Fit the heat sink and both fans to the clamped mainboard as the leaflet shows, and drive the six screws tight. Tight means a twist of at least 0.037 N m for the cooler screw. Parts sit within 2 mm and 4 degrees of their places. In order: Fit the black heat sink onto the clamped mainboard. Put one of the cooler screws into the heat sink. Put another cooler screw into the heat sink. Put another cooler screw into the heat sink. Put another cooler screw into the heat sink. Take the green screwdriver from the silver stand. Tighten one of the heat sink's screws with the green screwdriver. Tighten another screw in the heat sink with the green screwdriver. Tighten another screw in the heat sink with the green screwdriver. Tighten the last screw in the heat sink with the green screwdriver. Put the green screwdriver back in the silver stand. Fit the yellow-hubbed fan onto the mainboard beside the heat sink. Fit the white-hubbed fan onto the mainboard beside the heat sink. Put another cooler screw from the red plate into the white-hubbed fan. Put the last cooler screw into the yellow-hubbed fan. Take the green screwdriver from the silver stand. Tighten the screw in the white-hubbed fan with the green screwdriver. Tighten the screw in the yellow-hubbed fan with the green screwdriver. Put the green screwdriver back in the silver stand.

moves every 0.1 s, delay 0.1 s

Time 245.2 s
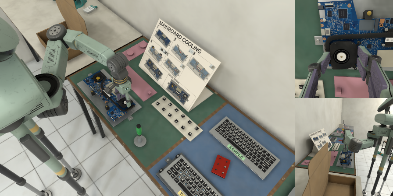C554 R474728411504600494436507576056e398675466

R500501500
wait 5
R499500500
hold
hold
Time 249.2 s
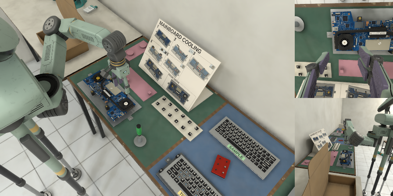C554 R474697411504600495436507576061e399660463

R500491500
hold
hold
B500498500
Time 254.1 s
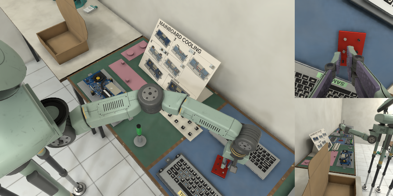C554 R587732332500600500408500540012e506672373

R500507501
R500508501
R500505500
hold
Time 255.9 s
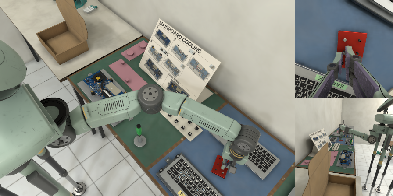C554 R587734333500600500408500540005e506673373

R497482503
R491479507
R479479517
R468482527
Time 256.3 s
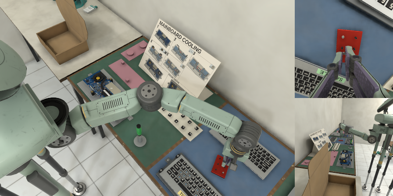C554 R585727334500600500408500540005e504668379

R458487537
R453492540
R450497541
R449499542
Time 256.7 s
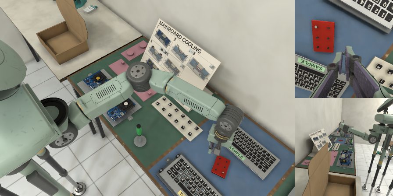C554 R568722349501600500408501540005e490663402

R449500542
R449500541
R448501540500501501500
R448501539
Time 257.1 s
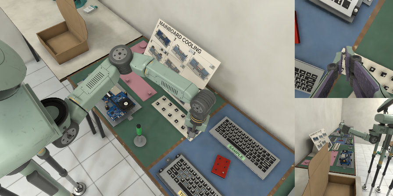C554 R547722365501600500408501540005e470660420

R447500538
R445500538
R445500537
R445501536
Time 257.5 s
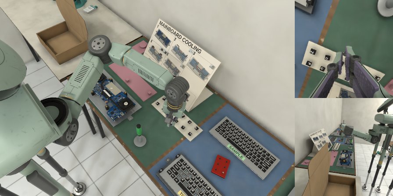C554 R525722380501600500409501540005e446660431

R443500535
R443500534
R443500532
R442501532
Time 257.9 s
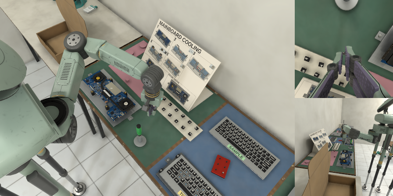C554 R502722394501600500409501541005e417662435

R443501531500501501500
R443501531
R447502528
R454504524
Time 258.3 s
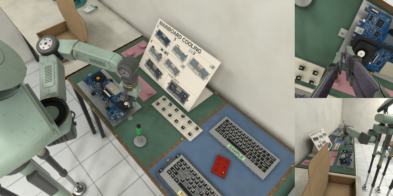C554 R479722406501600500409501541005e389667431

R463508520
R472511515
R485513509
R493512504
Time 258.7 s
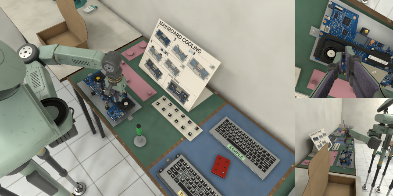C554 R465726413500600500409500541005e375672425

R499507501
hold
hold
hold
hold
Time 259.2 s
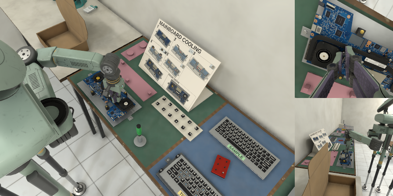C554 R464728414500600500409500541005e375672425

R501503501
R501506501
R501506501
R500504500
hold
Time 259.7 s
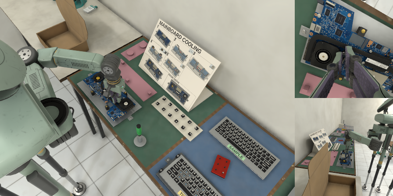C554 R464730414500600500409500541006e375673425

R500504500
R500501500
hold
hold
hold
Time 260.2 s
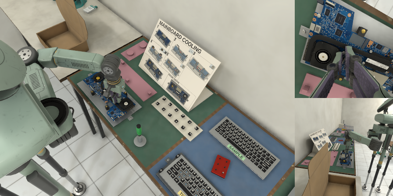C554 R464730414500600500409500541005e375673425

hold
hold
R500501500
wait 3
R500499500500500500506
